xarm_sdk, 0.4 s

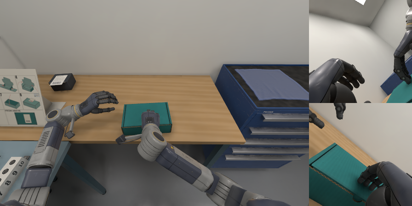R 480 34 76, 38 3 -93, 92 6 38, 55, tips 15 13 124, 21 81 125, 4 84 125, -12 80 122, -27 83 109. L 542 192 147, 40 -80 -44, -4 47 -88, 36, tips 15 -21 125, 21 -73 126, 4 -71 125, -12 -72 122, -28 -73 109. Base. Camera 115 1 582, 71 0 -70, -1 -100 0
right.set_servo_cartesian([479.8, 34.3, 76.1, 157.8, -0.1, 94.0])
right.set_gripper_position(485)
right.move_thumb(15.2, 12.6, 124.3)
right.move_index(21.2, 81.1, 125.2)
right.move_middle(3.6, 83.7, 125.0)
right.move_ring(-12.5, 80.3, 121.6)
right.move_little(-27.4, 82.6, 109.4)
left.set_servo_cartesian([541.6, 192.4, 146.6, -116.6, 9.3, -157.8])
left.set_gripper_position(315)
left.move_thumb(15.5, -21.3, 124.7)
left.move_index(20.7, -72.7, 125.6)
left.move_middle(4.2, -71.1, 125.4)
left.move_ring(-12.2, -71.7, 121.8)
left.move_little(-27.8, -72.9, 109.3)
base.move(0.0, 0.0, 0.0)

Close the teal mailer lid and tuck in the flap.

right.set_servo_cartesian([479.8, 35.0, 76.2, 158.3, -0.1, 94.0])
right.set_gripper_position(465)
right.move_thumb(14.8, 12.7, 124.4)
right.move_index(21.1, 80.8, 125.2)
right.move_middle(4.6, 80.7, 125.0)
right.move_ring(-12.5, 80.5, 121.6)
right.move_little(-27.3, 83.1, 109.3)
left.set_servo_cartesian([541.8, 192.3, 146.3, -116.6, 9.3, -157.8])
left.set_gripper_position(276)
left.move_thumb(15.5, -23.3, 124.7)
left.move_index(20.6, -69.6, 125.7)
left.move_middle(4.2, -69.6, 125.4)
left.move_ring(-12.2, -71.0, 121.8)
left.move_little(-27.8, -72.2, 109.3)
base.move(0.1, 0.0, 0.0)
